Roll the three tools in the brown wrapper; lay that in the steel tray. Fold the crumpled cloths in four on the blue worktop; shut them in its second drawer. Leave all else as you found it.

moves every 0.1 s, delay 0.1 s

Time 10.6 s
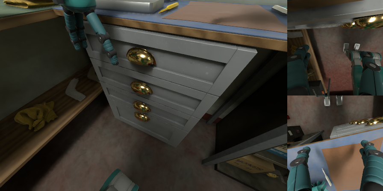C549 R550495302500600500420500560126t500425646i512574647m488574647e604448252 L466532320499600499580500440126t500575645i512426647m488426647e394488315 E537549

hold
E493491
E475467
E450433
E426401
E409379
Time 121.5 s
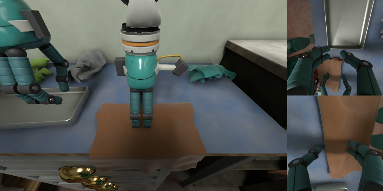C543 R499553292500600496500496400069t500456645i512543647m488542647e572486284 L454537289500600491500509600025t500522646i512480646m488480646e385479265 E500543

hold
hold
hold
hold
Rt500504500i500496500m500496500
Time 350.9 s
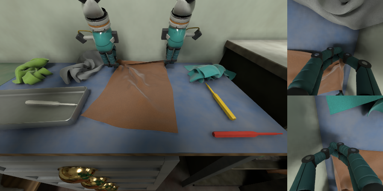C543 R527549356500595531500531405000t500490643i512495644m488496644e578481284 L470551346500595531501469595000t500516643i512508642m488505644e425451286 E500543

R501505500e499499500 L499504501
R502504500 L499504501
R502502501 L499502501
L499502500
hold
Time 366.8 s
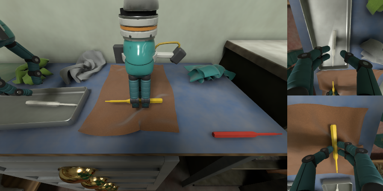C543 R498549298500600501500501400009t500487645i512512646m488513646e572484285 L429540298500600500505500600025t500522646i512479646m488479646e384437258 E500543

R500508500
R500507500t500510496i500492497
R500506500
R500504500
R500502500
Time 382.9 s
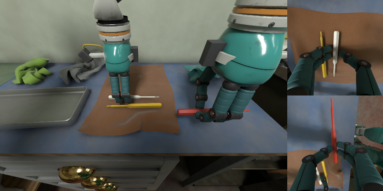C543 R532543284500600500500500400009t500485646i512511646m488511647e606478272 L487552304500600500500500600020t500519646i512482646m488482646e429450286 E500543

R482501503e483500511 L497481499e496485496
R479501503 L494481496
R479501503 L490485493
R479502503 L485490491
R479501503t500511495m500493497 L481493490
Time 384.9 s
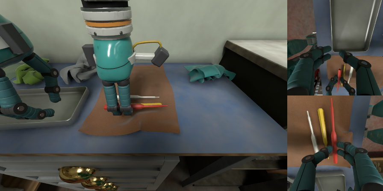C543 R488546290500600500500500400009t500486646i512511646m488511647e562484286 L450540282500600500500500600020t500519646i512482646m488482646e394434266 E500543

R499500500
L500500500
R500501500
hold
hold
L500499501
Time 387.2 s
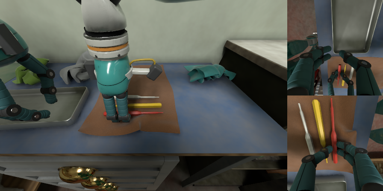C543 R487553290500600500500500400009t500486646i512511646m488511647e561487285 L450540282500600500500500600020t500519646i512482646m488482646e394434266 E500543

hold
Rt500511495i500494497m500493497
Rt500505498i500499499m500498499
Rt500498499i500504500m500504500
Rt500495500i500505500m500506500
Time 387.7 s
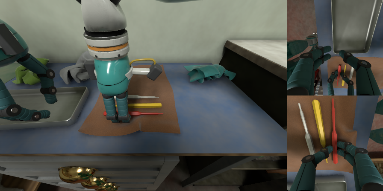C543 R487553290500600500500500400010t500486646i512513646m488512647e561487285 L450540282500600500500500600020t500519646i512482646m488482646e394434266 E500543

Rt500495500i500505500m500505500
Ri500503500
Rt500499500m500501500
hold
hold
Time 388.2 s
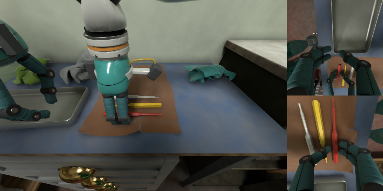C543 R487553290500600500500500400020t500481646i512518646m488518647e561487285 L450540282500600500500500600020t500519646i512482646m488482646e394434266 E500543

hold
hold
hold
R500496500 L502500500t500507500i500493500m500493500
R501491500 L505501499
R504486499 L509502499i500494500
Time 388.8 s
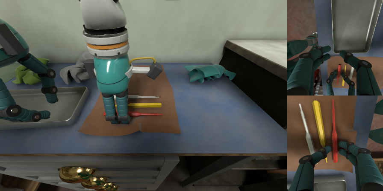C543 R487551290500600500500500400020t500481646i512518646m488518647e562486285 L451540282500600500500500600029t500524646i512478646m488477646e395434267 E500543

R507484498 L513503498
R512486497 L514502498
R517490496 L513503497
R520494494 L513503498
R522497494 L513504498
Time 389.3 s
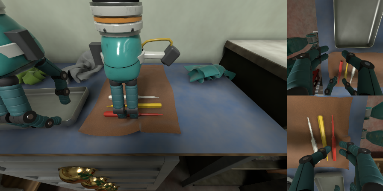C543 R493545289500600500500500400020t500481646i512518646m488518647e567483286 L457541281500600500500500600034t500526646i512475646m488475646e399435271 E500543

R524498494 L512505498
R525498494 L512505498
R524500494 L511505498
R523503493 L511506498
R523505493 L511508498
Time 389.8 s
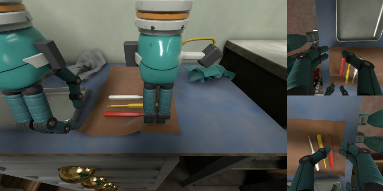C543 R506544285500600500500500400020t500481646i512518646m488518647e580482283 L463544280500600500500500600034t500526646i512475646m488475646e405437275 E500543

R522506494 L510509498
R518506495 L507507499
R512504496 L504505499e508501504
R506502498 Le505499502
L501501500
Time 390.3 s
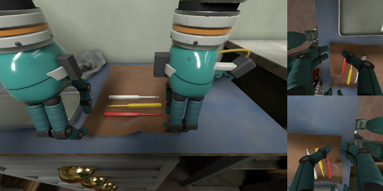C543 R516547282500600500500500400020t500481646i512518646m488518647e590483280 L467548279500600500500500600034t500526646i512475646m488475646e410440279 E500543

hold
L500500500
Rt500496500i500504500m500504500
R500501500t500493500i500507500m500507500 L500501499
R499503500m500507500 L500503499
R499505499 L500505499
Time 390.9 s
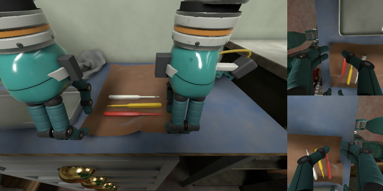C543 R516547282500600500500500400031t500475646i512523647m488523647e590483280 L468548279500600500500500600034t500526646i512475646m488475646e411440279 E500543

R499506499 L501506500
R500506499 L501506499
R500507500 L501507499
R499507500 L501507499
R499506500 L501507499
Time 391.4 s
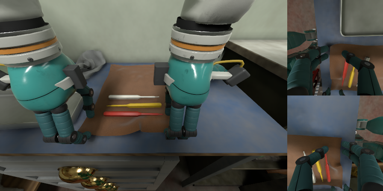C543 R515550282500600500500500400034t500474646i512525647m488525647e590485280 L468551278500600500500500600034t500526646i512475646m488475646e412442280 E500543

R500506500 L500507499
R500506499 L500506500
R500505499 L500505500
R500504500 L500504500
hold
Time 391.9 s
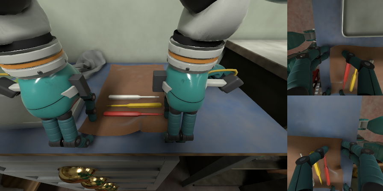C543 R515553282500600500500500400034t500474645i512525647m488525647e589487279 L468554278500600500500500600034t500526646i512475646m488475646e413445281 E500543

hold
Rt500505500i500495500m500495500 Lt500495500i500504500m500504500
L500501501
R500501501t500505500i500495500 Lt500494499m500504500
Rt500501500i500495500m500494500 Lt500494499i500504500m500504500
Ri500495500m500495500 Li500504500m500504500
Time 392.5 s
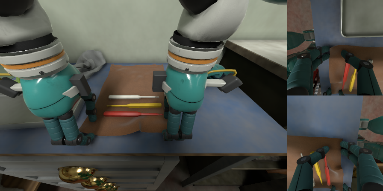C543 R515553282500600501500501400027t500477646i512520647m488521647e589487279 L468554279500600501500499600028t500523646i512478646m488478646e413445281 E500543

Ri500495500m500495500 Lt500495500i500504500m500504500
Ri500495500m500494500 Lt500496500i500504500m500504500
Ri500495500m500495500 Lt500496500i500504500m500504500
Ri500495500m500494500 Lt500495500i500504500m500505500
Ri500495500m500494500 Li500505500
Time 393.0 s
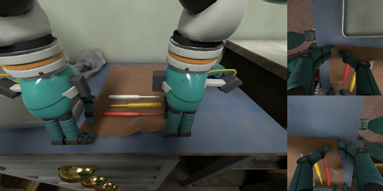C543 R515553282500600501500501400020t500476646i512512647m488513647e589487279 L468554278500600500500500600016t500516645i512482646m488483647e413445281 E500543

Ri500495500m500494500 Lt500495500m500505500
Ri500495500m500494500 Lt500494500i500505500m500506500
Ri500495500m500494500 Li500505500
Ri500495500m500494500 L500502501t500493499i500505500m500507499
Ri500494500m500494500 Lt500498499i500505500m500508499
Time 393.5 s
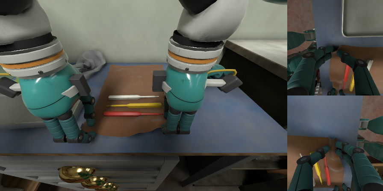C543 R515553282500600500500500400014t500476646i512506647m488506647e589487279 L468554278500600500501500600010t500513647i512488647m488484648e413445281 E500543

Rt500506498i500496498m500494497 Li500505500
Rt500517494i500489494m500487493 Li500505500m500509499
Rt500525489i500484490m500481489 Li500505500m500509499
Rt500523490i500484491m500484491 Li500506500
Lm500510498
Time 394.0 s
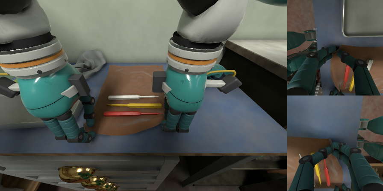C543 R515554282500600500500500400000t500485643i512498644m488498644e589487279 L468554278500600500501500600005t500512646i512495647m488486648e413445281 E500543

Rm500485491 Lm500510498
Rt500520490m500484491 Lm500509498
Ri500484491 Li500502499
Lm500509498
Lm500508499
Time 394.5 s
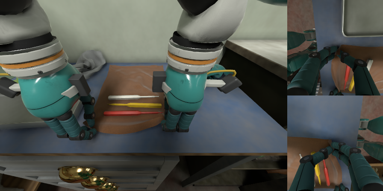C543 R515554282500600500500500400000t500486643i512498644m488497644e589487279 L468554278500600500501500600000t500512646i512497647m488492648e413445281 E500543

Lt500494498i500505498m500506498
Rm500484491 Lt500484493i500513494m500513494
Lt500476487i500520489m500520489
Lt500474485i500522487m500521488
R500501501 L499502502
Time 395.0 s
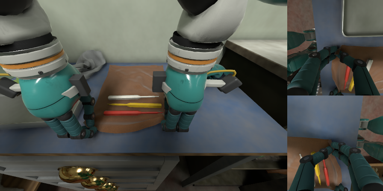C543 R515554282500600500500500400000t500486643i512498644m488497644e589487279 L468554278500600500500500600000t500509645i512498647m488496646e413445281 E500543

R500501502 L499502503
R500501503 L499503504
L500503504
R500501503 L500503504
R500501503 L500503504
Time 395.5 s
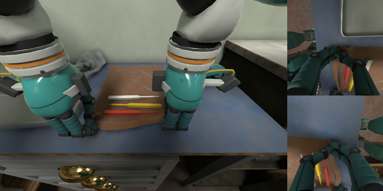C543 R515554283500600500500500400000t500486643i512498644m488497644e589487279 L468554279500600500500500600000t500507644i512499647m488498645e413445281 E500543

R500501503 L499503505
R500501503 L499503505
R500501503 L499503505
R500501503 L500503505
hold
